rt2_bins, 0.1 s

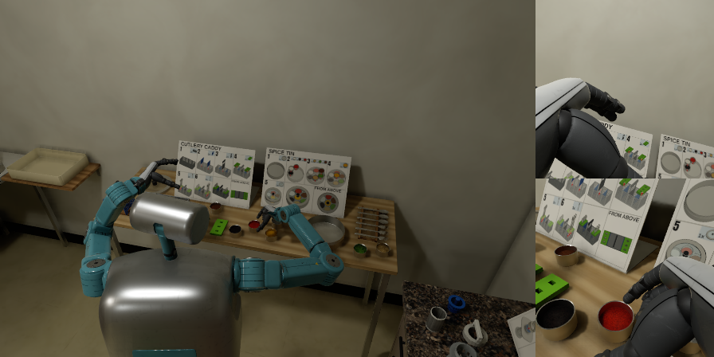R 546 -247 88, -1 62 -79, 100 1 0, 46, tips 15 5 125, 15 89 126, 6 44 74. L 462 54 424, 33 -86 -39, -92 -20 -34, 96, tips 15 12 123, 21 -106 124, 4 -106 125. Base. Camera -644 -302 1194, 81 1 -59, -1 -100 -2

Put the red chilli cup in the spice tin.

0 141 127 126 128 128 128 130 128 128 128 128 128 128 128 128 128 128 128 128 128 128 128 0 128 128 128 128 128 128 128 128 128 128 128 128
